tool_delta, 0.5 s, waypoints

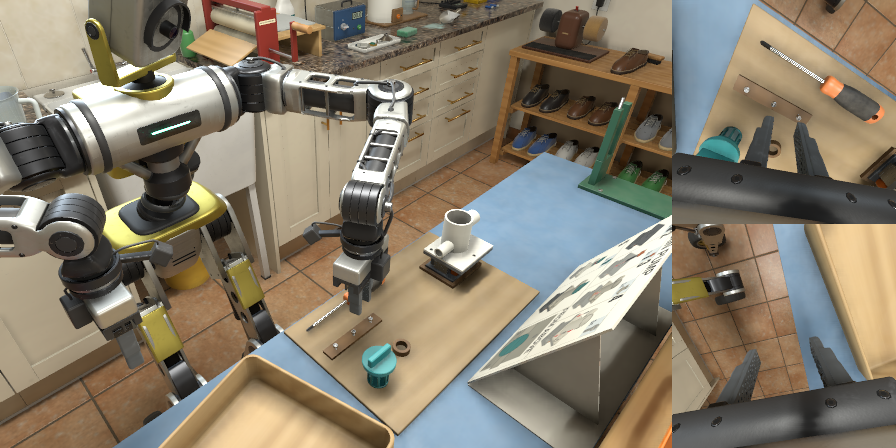R -306 534 438, 0 100 0, 68 0 -73, 59. L 37 606 588, 0 100 0, 49 0 87, 26. Base. Camera 1494, -1 60 80, 100 1 0

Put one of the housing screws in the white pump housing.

R500500500 L521442528501500534500 B500500500
